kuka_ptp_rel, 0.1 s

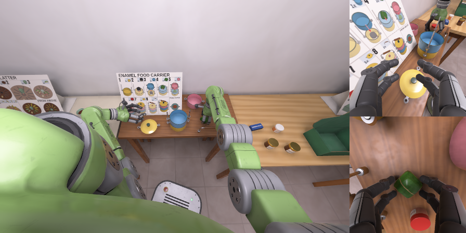R joints -17 39 26 16 30 -97 37, 623 -28 25, 0 0 -100, 99 17 0, 52, tips 19 -34 146, 18 34 147, -18 34 147, -18 -34 147. L joints 55 -19 48 77 103 -128 56, 450 359 149, 63 -53 -57, -64 -77 0, 39, tips 19 27 147, 18 -27 147, -18 -27 147, -18 27 147. Torso joints 808. Base. Camera 100 24 782, 52 17 -84, 32 -95 0

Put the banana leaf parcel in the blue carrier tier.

R: GRIP(50.0)
R: SET_thumb({thumb_x 0.0, thumb_y 2.6, thumb_z 0.0})
R: SET_index({index_x 0.0, index_y -2.2, index_z 0.1})
R: SET_middle({middle_x 0.0, middle_y -2.7, middle_z -0.1})
R: SET_ring({ring_x 0.0, ring_y 2.6, ring_z 0.0})
L: PTP_REL {A1 -0.03, A2 -0.03, A3 0.01, A4 0.05, A5 -0.03, A6 0.03, A7 0.01}
L: GRIP(38.6)
